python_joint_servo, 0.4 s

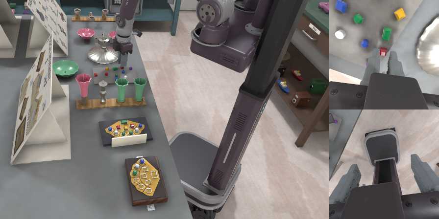R joints -23 6 18 118 0 38 23, 343 -69 334, 0 0 -100, 0 -100 0, 94. L joints -4 58 30 77 0 15 68, 461 158 41, 1 0 -100, 90 -45 1, 18. Torso joints 787. Base. Camera -296 1208 906, 32 -68 -66, -84 -52 13
right.servo_j([-0.402, 0.104, 0.311, 2.065, -0.001, 0.662, 0.402])
right.gripper.move(0.094)
left.servo_j([-0.078, 1.004, 0.531, 1.339, 0.002, 0.259, 1.186])
left.gripper.move(0.018)
torso.move(0.787)
base.move(0.000, 0.000, 0.000)

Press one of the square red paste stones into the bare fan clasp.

left.servo_j([-0.075, 1.048, 0.531, 1.308, 0.003, 0.247, 1.182])
